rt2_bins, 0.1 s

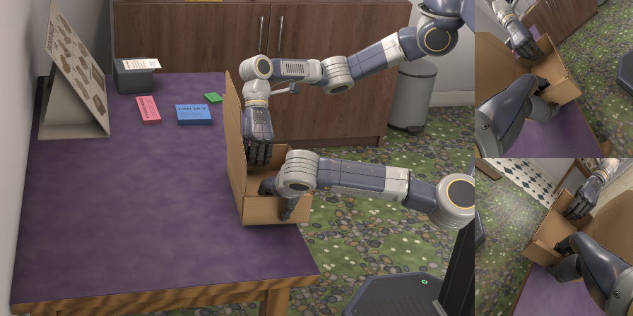R 559 -104 33, 1 1 -100, 7 100 1, 3, tips 16 34 124, 24 52 125, 4 53 124, -13 54 121, -28 53 110. L 565 133 31, -2 -5 -100, 1 100 -5, 20, tips 15 -43 122, 21 -78 125, 4 -79 125, -13 -79 122, -28 -80 110. Base. Camera 968 1250 876, -21 -83 -51, -98 21 7

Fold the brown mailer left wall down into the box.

0 128 128 128 128 128 128 255 128 128 128 128 128 128 128 128 128 128 128 128 128 128 128 128 129 128 126 128 128 249 128 128 128 128 129 127 129 130 128 128 128 128 128 128 128 128 128 128
